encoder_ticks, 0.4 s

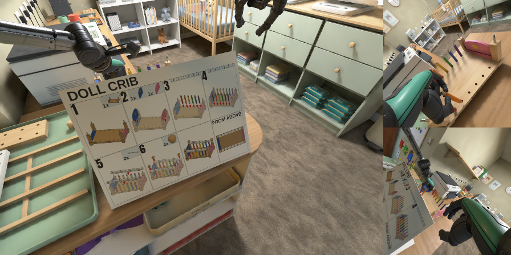R joints 111 22 -78 51 125 -69 -46, 656 -24 324, 8 29 -95, 26 92 30, 34, tips 15 22 124, 24 71 125, 6 71 125, -10 40 66, -21 39 60. L joints -34 133 26 94 82 -39 65, 627 354 126, 2 0 -100, -95 -30 -2, 3, tips 17 -33 106, 19 -57 108, 7 -44 65, -10 -42 58, -21 -41 53. Torso joints 189. Base. Head 11 34. Camera 170 17 457, 68 16 -71, 19 -98 -4
3313,2302,1165,2626,3473,1262,1526,34,15,22,124,24,71,125,6,71,125,-10,40,66,-21,39,60,1665,3559,2340,3115,2981,1599,2788,3,17,-33,106,19,-57,108,7,-44,65,-10,-42,58,-21,-41,53,189,0,0,2048,2178,2439

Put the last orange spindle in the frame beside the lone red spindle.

3313,2301,1165,2624,3473,1262,1525,34,15,22,124,24,71,125,6,71,125,-10,40,66,-21,39,60,1659,3562,2340,3111,2979,1602,2790,0,17,-34,105,19,-53,106,7,-44,67,-10,-41,59,-21,-40,53,189,0,0,2048,2177,2439
